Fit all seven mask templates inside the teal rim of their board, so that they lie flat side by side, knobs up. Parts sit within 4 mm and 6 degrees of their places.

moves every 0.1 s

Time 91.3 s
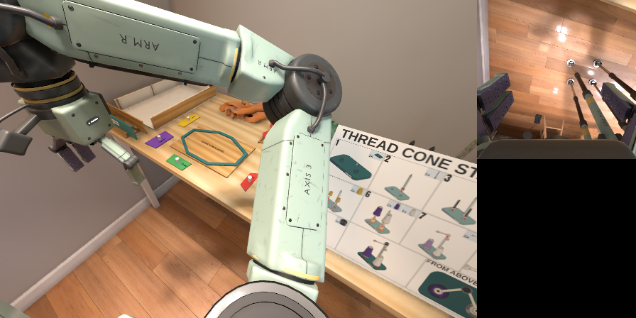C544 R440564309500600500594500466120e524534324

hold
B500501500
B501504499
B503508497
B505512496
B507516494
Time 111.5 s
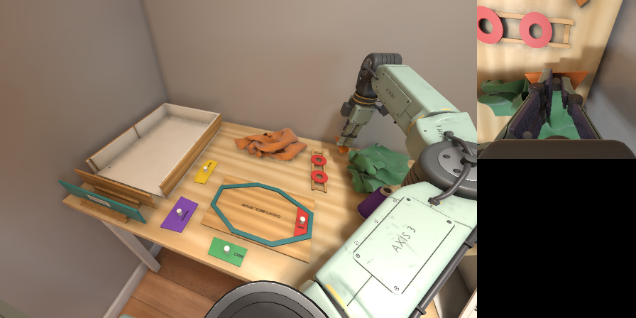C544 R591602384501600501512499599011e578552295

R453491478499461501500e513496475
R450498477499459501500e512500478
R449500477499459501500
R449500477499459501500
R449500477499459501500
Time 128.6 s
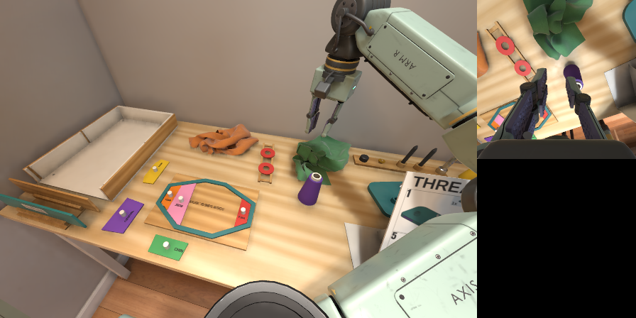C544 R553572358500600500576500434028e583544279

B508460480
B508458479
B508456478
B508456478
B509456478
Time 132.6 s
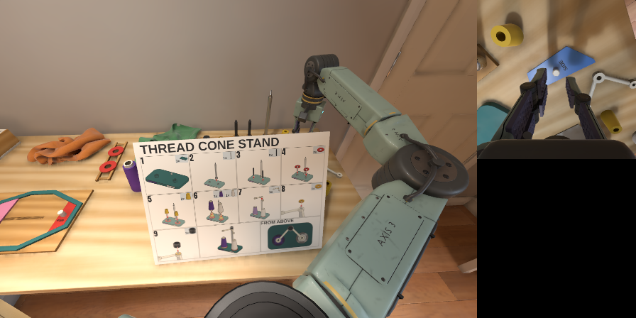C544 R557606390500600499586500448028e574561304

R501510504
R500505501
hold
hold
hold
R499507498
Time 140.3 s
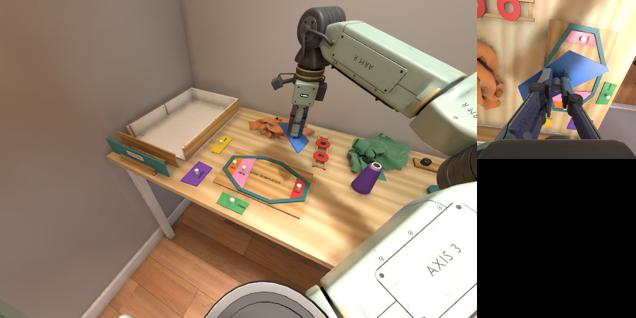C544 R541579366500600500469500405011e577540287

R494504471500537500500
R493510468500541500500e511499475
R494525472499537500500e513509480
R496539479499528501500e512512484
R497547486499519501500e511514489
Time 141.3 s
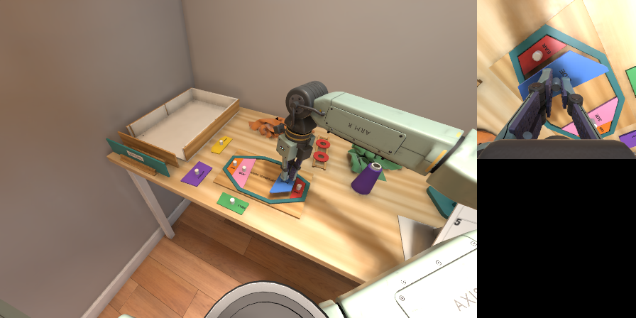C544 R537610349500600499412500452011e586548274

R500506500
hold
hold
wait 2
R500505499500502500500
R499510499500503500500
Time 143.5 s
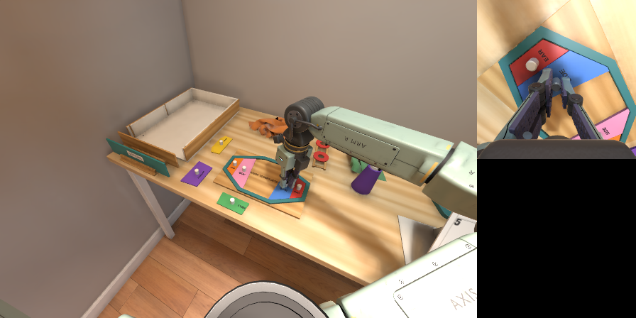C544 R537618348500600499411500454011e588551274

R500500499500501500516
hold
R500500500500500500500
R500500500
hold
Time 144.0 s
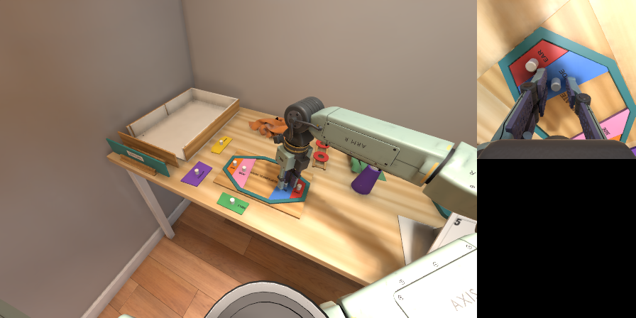C544 R537618348500600499411500454028e588551274

hold
R500497500
R500492500
R496485504500495500500
R489479511500487500500
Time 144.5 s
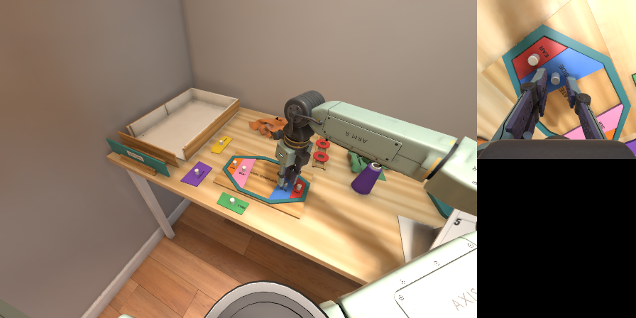C544 R536613349500600500414500449028e587550274

R480479521500477500500
R471485530500467500500
R465491536500460500500
R464496536500458500500
R464498537500457500500
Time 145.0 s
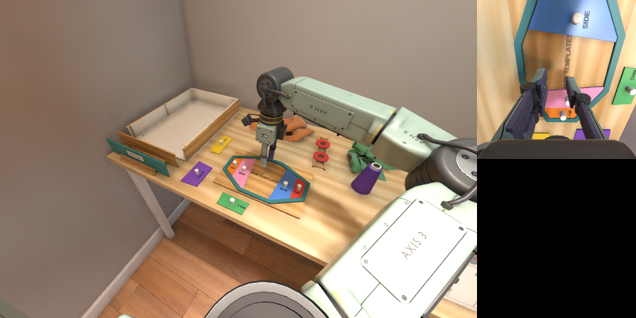C544 R519607367500600499465499406027e578551295

R463499537500457500500
R464500537501458500500
R464500537501457501500
R465501536501458501500
R463501538501457500500
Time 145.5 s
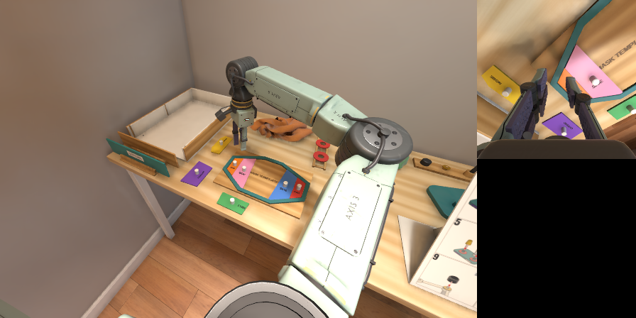C544 R499607386500600499543499410027e559557317

R464501537501458500500
R465501536501458500500
R469502533501462500500
R474502527501469500500
R483503518502480500500
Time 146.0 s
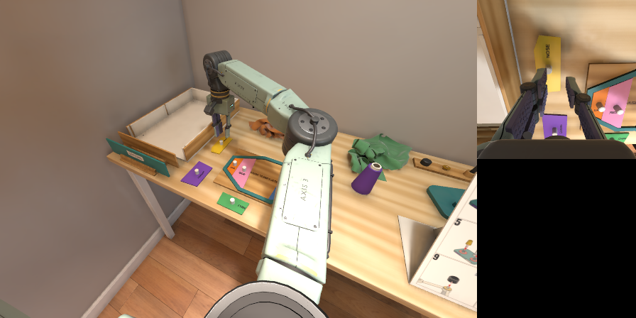C544 R482608403501600498590499456028e535560331

R492506509502490501500
R499506503501497500500
R501503501
hold
hold
hold
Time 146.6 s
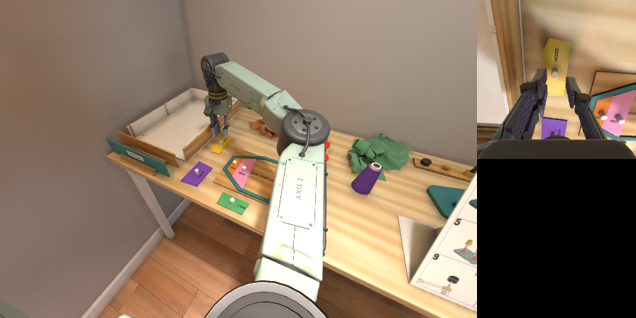C544 R481609405501600499592499461027e532561332

R499507501
R498515502
R498521501
R499521500
R500516500
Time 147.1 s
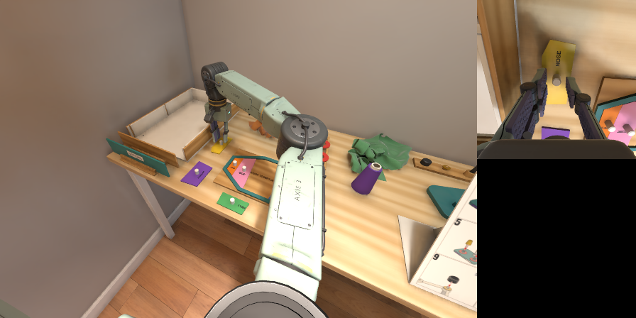C544 R481617405501600499592499461028e533565332

R501510500
hold
R500501500
hold
hold
R500500500500500500472
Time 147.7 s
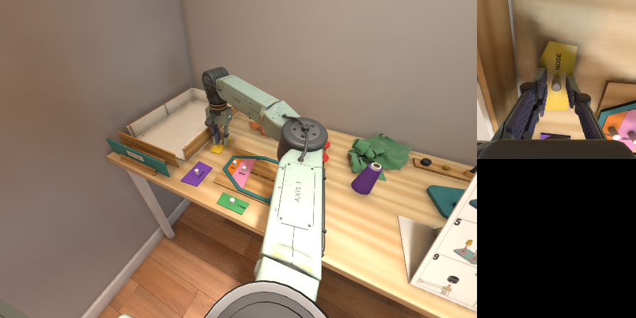C544 R481620405501600500592499461028e533566332

hold
hold
hold
hold
hold
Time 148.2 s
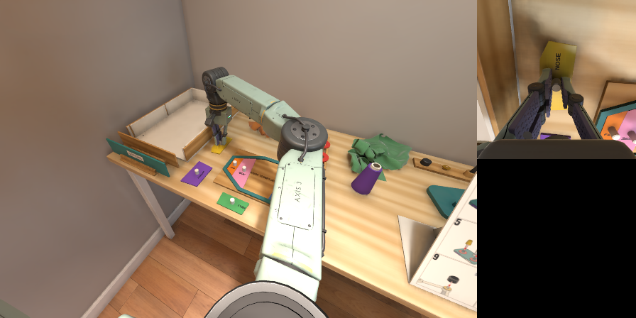C544 R481620405501600500592499461013e533566332

hold
hold
hold
R500495500
R501488499500501500500
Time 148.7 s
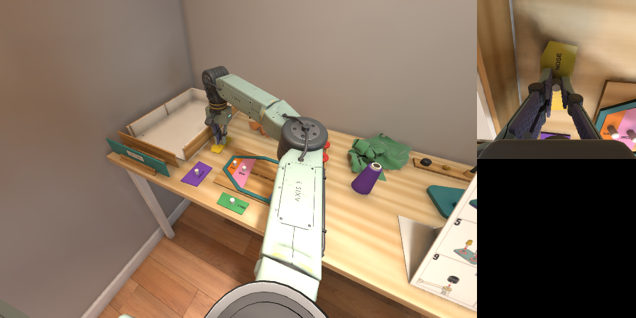C544 R481619405501600500592499461012e533566332

R509480493500508500500
R519475486500518500500
R530478479500528501500
R538485473500536500500
R543492469499541500500
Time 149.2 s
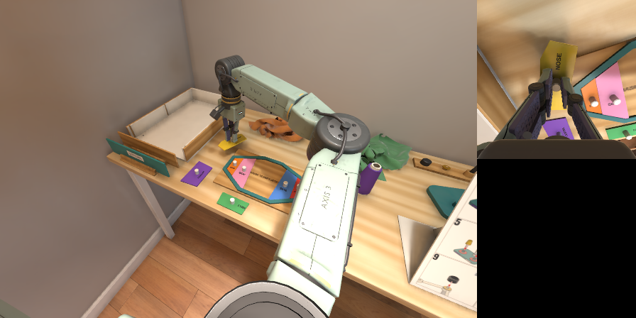C544 R495609395501600501564500423012e548559325

R543495469499541500500
R543498469499541500500
R544500468499542500500
R543501468499541501500
R541501470499539500500
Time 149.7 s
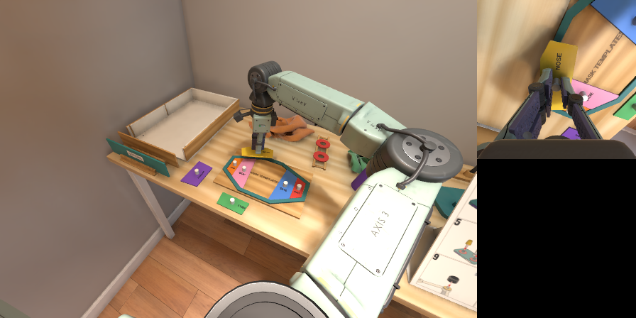C544 R518608378500600500493500400012e570556307

R534502475499533500500
R527503479499527500500
R516506488499516500500
R507508496
R501506500500501500500
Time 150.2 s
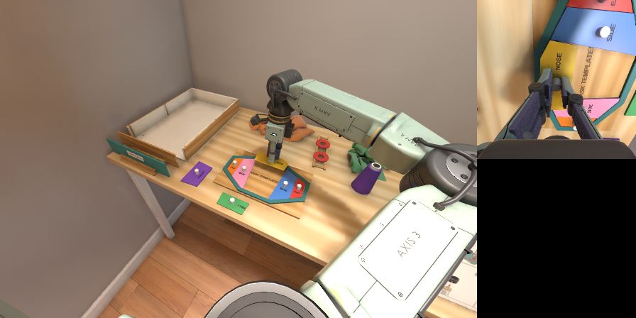C544 R528611370500600499461499408012e578555296

hold
hold
R500505500500498500500
R500511500500497500500
R500513500
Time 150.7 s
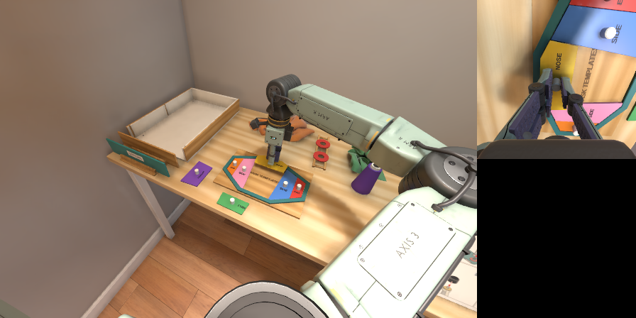C544 R528614371500600500463500407012e578556296

R500511500500499500500
R500509500
R500506500
R500504500
R501503501
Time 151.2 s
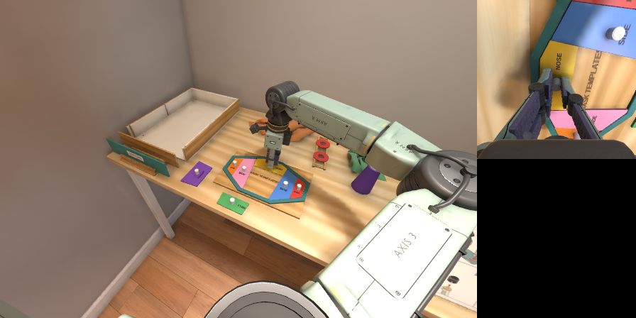C544 R528618371500600500463500407012e579558296

hold
hold
R500500500500500500516
hold
hold
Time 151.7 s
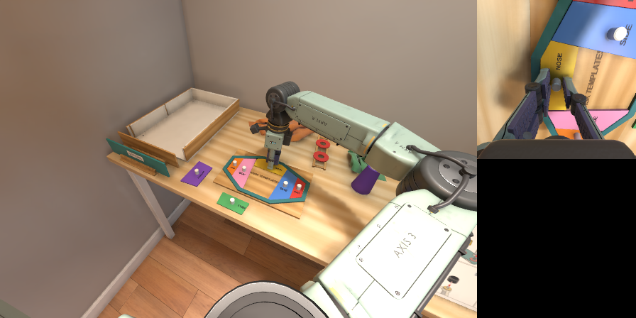C544 R528618371500600499463499407022e579558296

hold
hold
hold
R500499500
R500494500
R499487499500498500500
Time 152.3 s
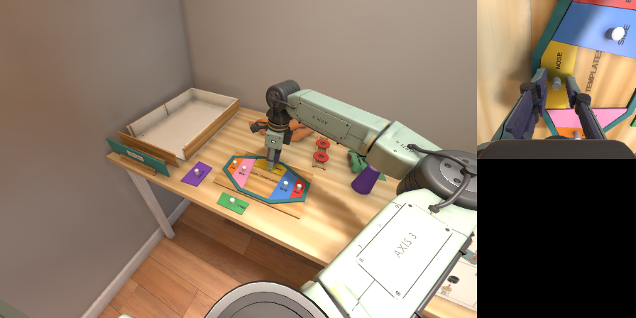C544 R528616371500600499464499407028e579558296

R492480491500490500500
R483476481500480500500
R473480471500469500500
R466488463500461500500
R463495459499456500500
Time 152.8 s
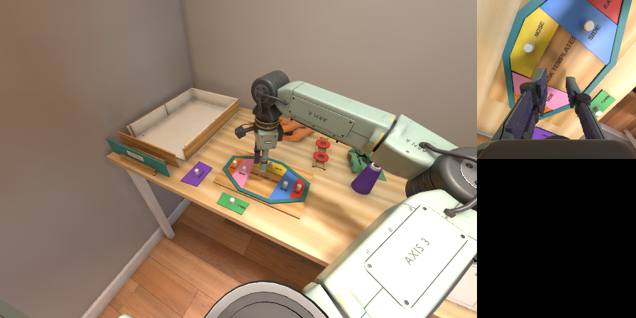C544 R516607356500600500515500401028e579554293

R463498458499455500500
R464500460499457500500
R465501461499458500500
R468501465499463501500
R475502472499470501500
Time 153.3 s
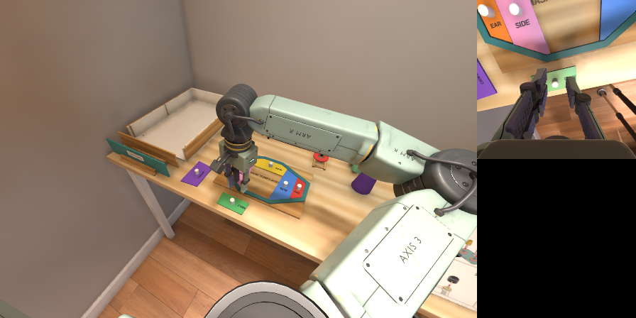C544 R498607336501600500579500438028e578557297

R485505484499482501500
R494508493499493500500
R498506498
hold
hold
hold
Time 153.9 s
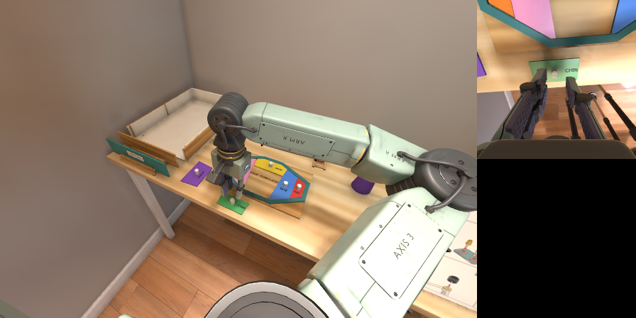C544 R495609333501600500585499447028e577559299

R499507501
R498515502
R498521501
R499522500e502514502
R500517500
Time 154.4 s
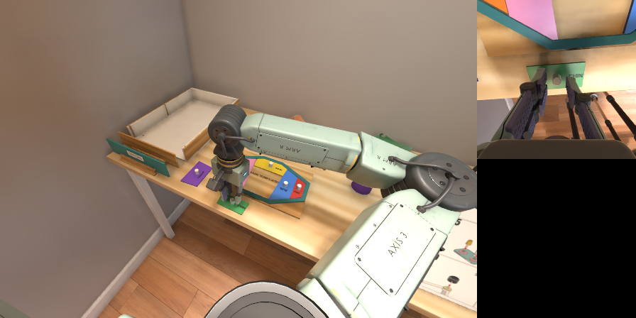C544 R494617333501600499585499447028e577563300

R500511500
R500505500
hold
hold
R500500500500500500472
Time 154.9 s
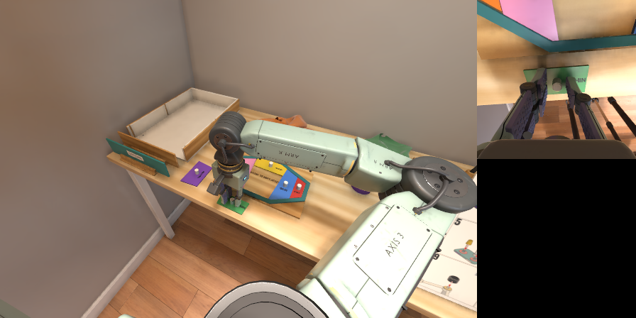C544 R494620333501600500585499447028e578565300

hold
hold
hold
hold
hold
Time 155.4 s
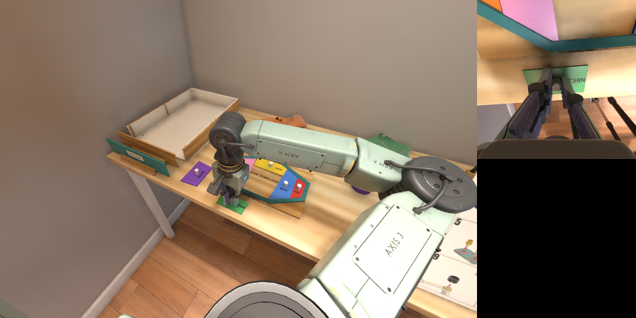C544 R494620333501600500585499447012e578565300

hold
hold
R500499500
R500493500
R502486501
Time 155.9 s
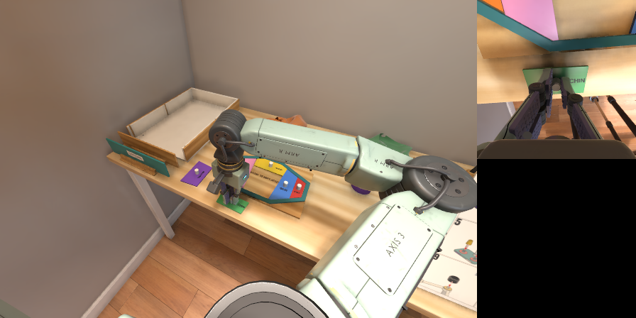C544 R494618333501600500585499447011e577565300

R509476505
R518471511
R531477519
R540489524e513495478
R539499523500501500500e511489477
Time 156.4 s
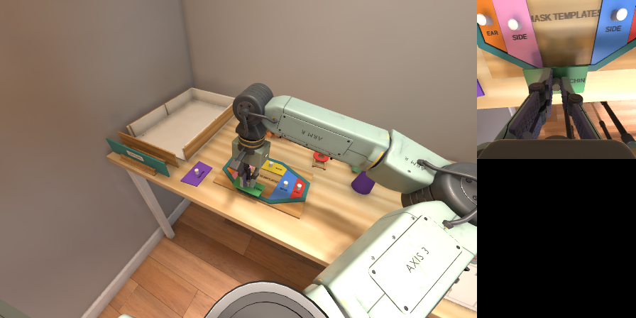C544 R507608341500600499585500447011e582561293

R532503519e507493484
R519506511
R507509504
hold
R500502500
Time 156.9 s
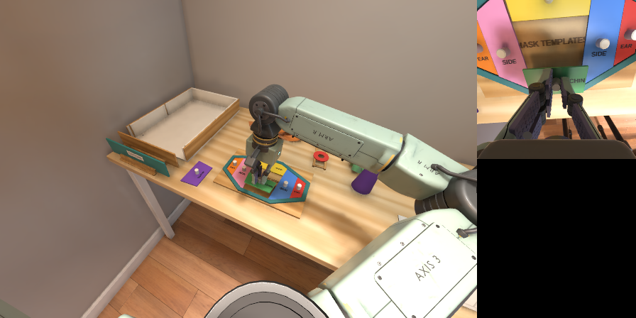C544 R516610346500600500585499447011e584560288

hold
hold
R499506501500499500500
R499511502500497500500
R499513501
R500511500
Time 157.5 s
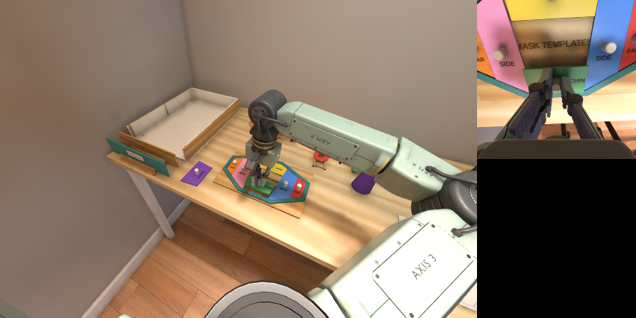C544 R516614347500600499586499449011e584562289

R500509500
R500507500
R499504498
R498502497
hold
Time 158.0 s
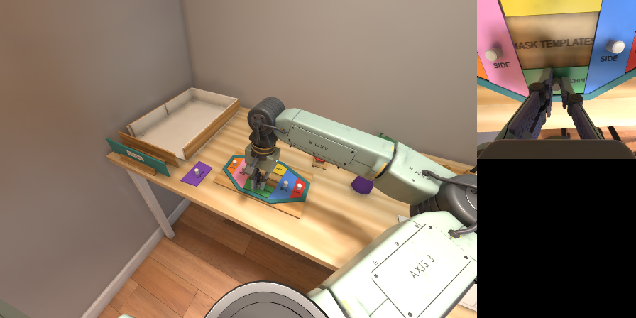C544 R515618346500600500586500449011e584564289

hold
hold
R500500500500500500516
hold
hold
hold
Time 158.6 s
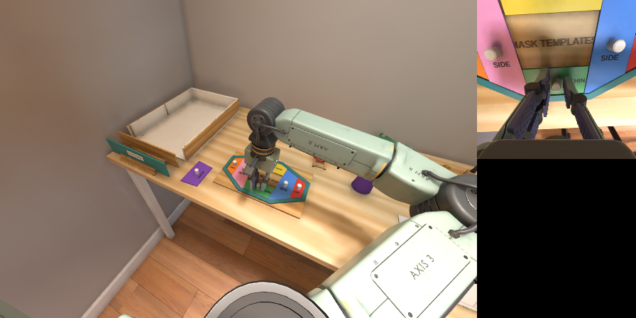C544 R515618346500600500586500449023e584564289

hold
hold
R500497500
R500492500
R495485501500499500500
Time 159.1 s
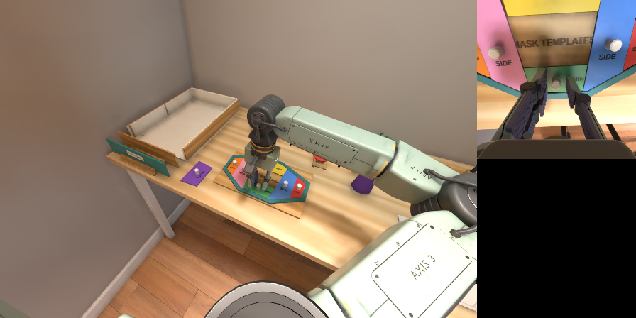C544 R515615346500600500586500449027e584563289

R487479504
R475478509500498500500
R462484513500496500500
R454491516500495500500
R451495517500495500500
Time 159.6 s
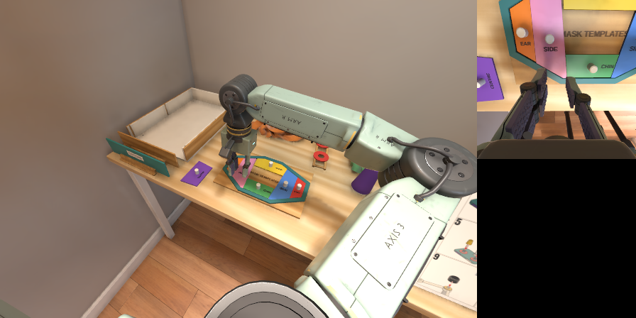C544 R497607352501600500589499455027e574557302

R451498517500496500500
R452500517500496501500
R451500517500495501500
R454501516501495500500
R459501514501496500500
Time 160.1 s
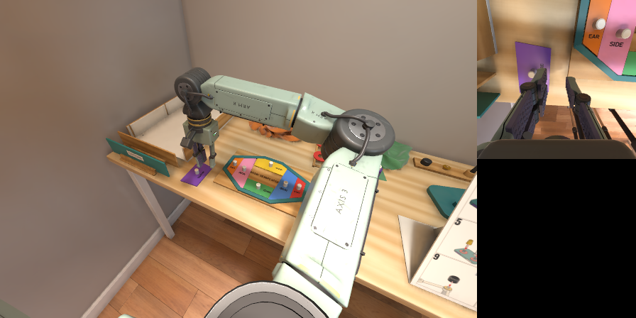C544 R471607361501600499593499462027e553555321

R465502512501497501500
R477504508
R490506504500499500500
R498506501
hold
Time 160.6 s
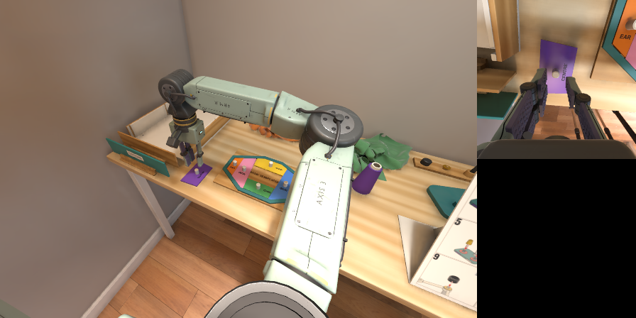C544 R462609364501600499594499465027e543556326

hold
R500500500
hold
R500504500
R499511500
R499517500
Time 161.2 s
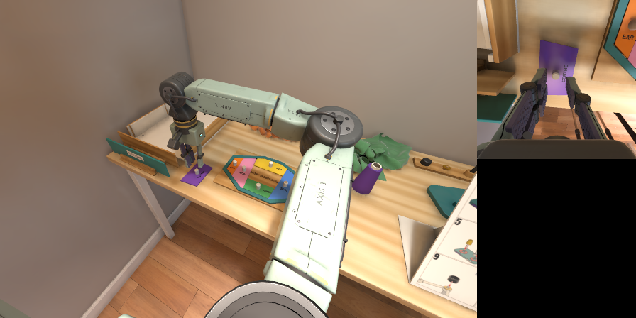C544 R462611364501600499594499465028e543557327

R499521500
R500520500
R500514500
R500508499
hold
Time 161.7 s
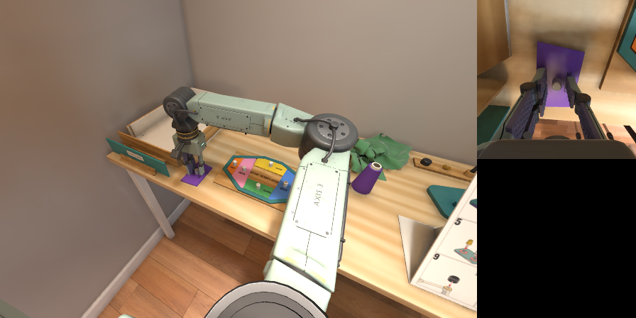C544 R462620364501600499594499465027e544561327

hold
hold
R500500500500500500473
hold
hold
hold
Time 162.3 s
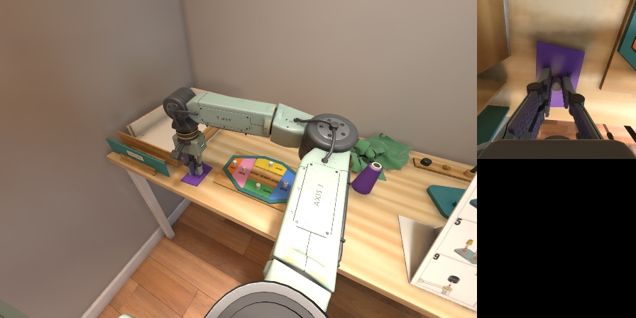C544 R462620364501600499594499465012e544561327

hold
hold
hold
hold
hold
